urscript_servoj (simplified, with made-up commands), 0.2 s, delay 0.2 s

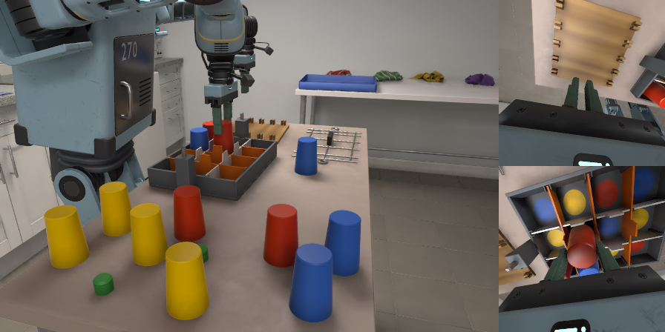R joints 111 9 -119 114 -88 61 -64, 310 -10 113, 0 0 -100, -26 -97 0, 52. L joints 116 72 -120 127 -93 77 -136, 331 334 155, 0 0 -100, -18 -98 0, 13. Torso joints 516. Base. Camera 483 -964 386, -10 92 -37, 99 10 -1
right: servoj([1.9383, 0.1619, -2.0682, 1.9937, -1.5353, 1.0626, -1.1146])
right: rq_move(134)
left: servoj([2.0331, 1.2528, -2.0933, 2.2197, -1.6149, 1.3383, -2.3728])
left: rq_move(225)
set_torso([0.516])
set_base([0.000, 0.000, 0.0000])

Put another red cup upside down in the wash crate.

right: servoj([1.8822, 0.1439, -2.1098, 1.9675, -1.6033, 1.0317, -1.0939])
right: rq_move(140)
